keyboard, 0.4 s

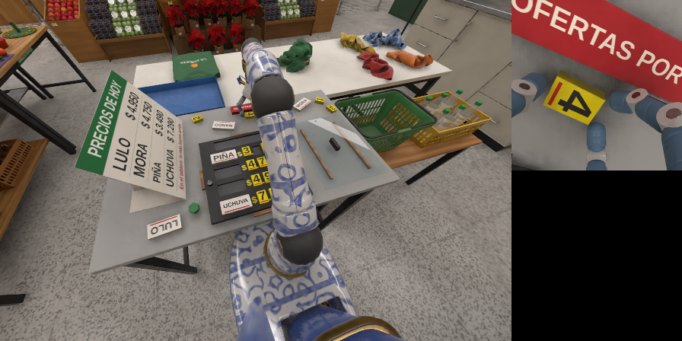R -7 513 656, 2 100 1, 98 -2 20, 48, tips 0 -55 146, 18 10 147, -18 10 147. Base. Camera 533, 0 84 55, 100 0 0

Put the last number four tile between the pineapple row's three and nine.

> x9 thumb 0 7 0 index -3 -2 0 middle 3 -2 0
